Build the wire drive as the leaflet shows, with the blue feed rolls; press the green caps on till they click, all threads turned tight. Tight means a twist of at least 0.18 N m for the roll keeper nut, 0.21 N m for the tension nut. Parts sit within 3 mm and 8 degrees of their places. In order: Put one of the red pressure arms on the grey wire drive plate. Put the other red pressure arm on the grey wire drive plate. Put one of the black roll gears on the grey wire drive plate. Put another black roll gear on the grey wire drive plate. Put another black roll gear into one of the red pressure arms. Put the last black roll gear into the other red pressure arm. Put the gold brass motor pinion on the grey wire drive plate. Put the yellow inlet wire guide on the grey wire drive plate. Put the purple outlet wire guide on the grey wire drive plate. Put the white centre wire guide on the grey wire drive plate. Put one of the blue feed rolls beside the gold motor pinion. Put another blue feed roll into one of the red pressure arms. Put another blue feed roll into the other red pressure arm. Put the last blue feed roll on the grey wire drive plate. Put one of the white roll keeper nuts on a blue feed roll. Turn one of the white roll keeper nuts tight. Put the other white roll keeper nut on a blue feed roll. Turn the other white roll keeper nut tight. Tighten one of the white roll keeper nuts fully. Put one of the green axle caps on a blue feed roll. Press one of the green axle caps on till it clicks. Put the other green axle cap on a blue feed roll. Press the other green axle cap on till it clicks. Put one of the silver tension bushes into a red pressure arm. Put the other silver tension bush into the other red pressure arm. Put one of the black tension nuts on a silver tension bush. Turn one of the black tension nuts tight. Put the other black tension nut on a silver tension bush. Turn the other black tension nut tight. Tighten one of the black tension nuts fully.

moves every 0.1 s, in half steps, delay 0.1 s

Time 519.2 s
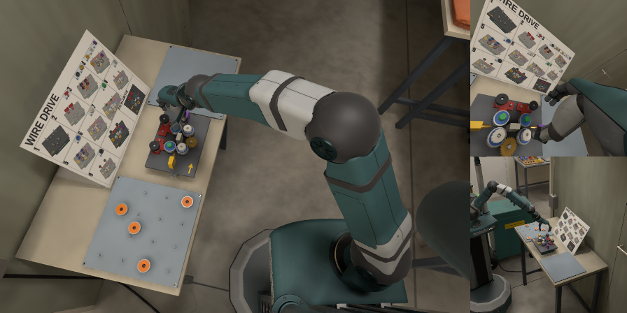C566 R465689365500600500426500568060t515509625i524584625m507585625e543587299

hold
hold
hold
hold
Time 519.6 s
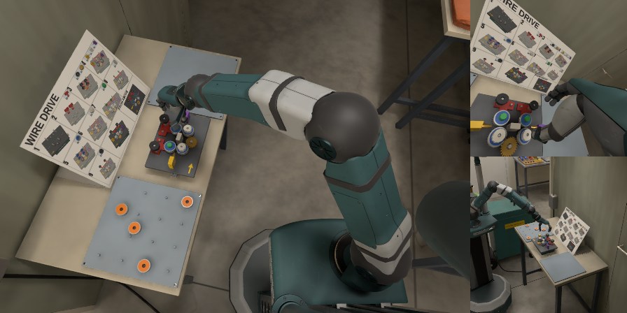C566 R465689365500600500426500568060t515509625i524584625m507585625e543587299

hold
hold
hold
hold
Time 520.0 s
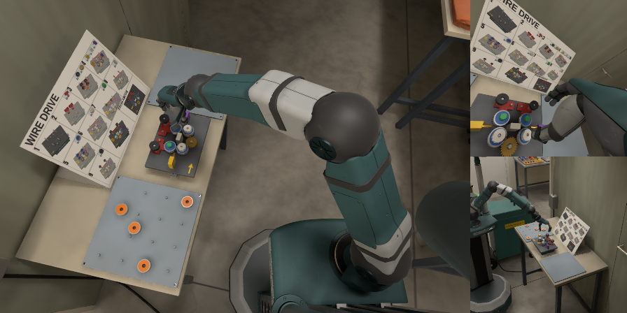C566 R465689365500600500426500568060t515509625i524584625m507585625e543587299

done
